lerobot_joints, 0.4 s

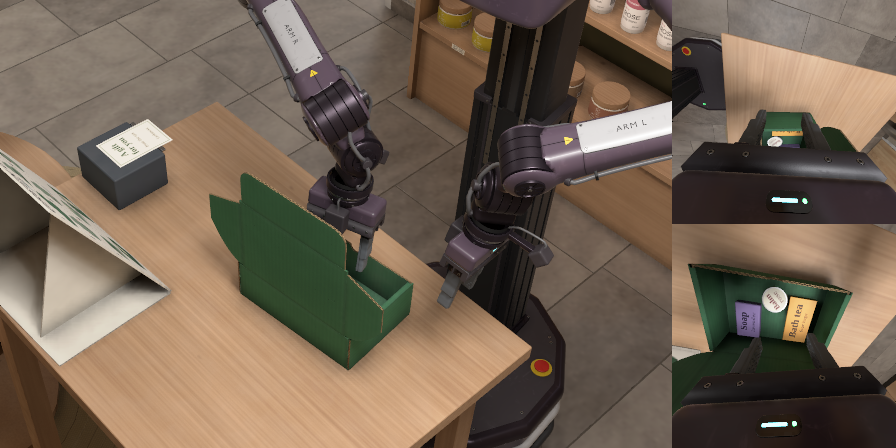R joints 64 9 -91 76 -75 -29 140, 462 22 137, 12 1 -99, -23 97 -2, 64. L joints 74 61 -101 112 -57 -17 45, 426 217 173, 15 -14 -98, 99 1 15, 50. Torso joints 922. Base. Camera 1365 726 1385, -55 -43 -72, -64 76 3
{"right_j1.pos": 64.5, "right_j2.pos": 9.5, "right_j3.pos": -90.6, "right_j4.pos": 76.4, "right_j5.pos": -74.6, "right_j6.pos": -29.4, "right_j7.pos": 139.6, "right_grip.pos": 59, "left_j1.pos": 73.6, "left_j2.pos": 60.5, "left_j3.pos": -100.7, "left_j4.pos": 111.5, "left_j5.pos": -56.9, "left_j6.pos": -17.3, "left_j7.pos": 45.0, "left_grip.pos": 46, "t1.pos": 921.9, "forward.pos": 0.0, "left.pos": 0.0, "turn_left.pos": 0.0}

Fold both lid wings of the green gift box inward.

{"right_j1.pos": 78.8, "right_j2.pos": 24.0, "right_j3.pos": -101.8, "right_j4.pos": 94.7, "right_j5.pos": -72.3, "right_j6.pos": -14.7, "right_j7.pos": 113.1, "right_grip.pos": 59, "left_j1.pos": 73.5, "left_j2.pos": 60.6, "left_j3.pos": -100.8, "left_j4.pos": 111.4, "left_j5.pos": -56.7, "left_j6.pos": -17.3, "left_j7.pos": 44.8, "left_grip.pos": 46, "t1.pos": 922.4, "forward.pos": 0.0, "left.pos": 0.0, "turn_left.pos": 0.0}
